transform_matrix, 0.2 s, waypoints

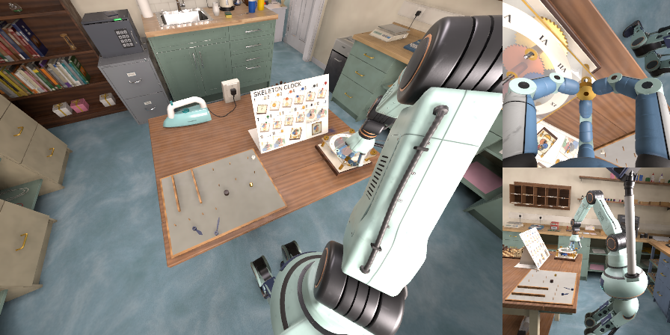R 280 -385 100, 0 1 -100, -26 97 1, 19, tips 0 -18 132, 15 8 132, -16 8 132. Base. Head -24 55. Camera 41 180 679, 52 -23 -82, -41 -91 0
matrix: -0.966 -0.257 -0.004 0.280 -0.257 0.966 0.007 -0.385 0.002 0.008 -1.000 0.100; gripper: 0.019; thumb: 0.000 -0.018 0.132; index: 0.015 0.008 0.132; middle: -0.016 0.008 0.132
base: 0.000 0.000 0.000
head: -0.420 0.960

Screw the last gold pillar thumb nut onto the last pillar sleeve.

matrix: -0.966 -0.260 -0.004 0.281 -0.260 0.966 -0.001 -0.386 0.004 0.000 -1.000 0.099; gripper: 0.005; thumb: 0.000 -0.015 0.130; index: 0.009 0.005 0.129; middle: -0.010 0.005 0.128
head: -0.418 0.958
